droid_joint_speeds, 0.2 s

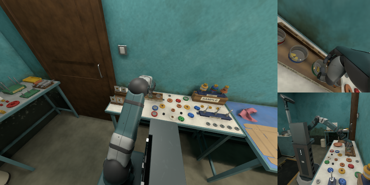R joints 99 44 82 17 0, -28 -679 849, 0 0 -100, -15 -99 0, 7, tips 17 31 107, 18 63 108, 6 44 70. Torso joints 534. Base. Head -79 39. Camera -44 89 1497, 14 -76 -63, -98 -19 0

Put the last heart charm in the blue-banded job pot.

[-0.01, -0.03, 0.04, -0.01, 0.01, 0.93, 0.000, 0.000, 0.000, 0.000, 0.000, 0.000, 0.000, -0.003, 0.007, 0.000, 0.000, 0.000, 0.00, 0.00, 0.00]
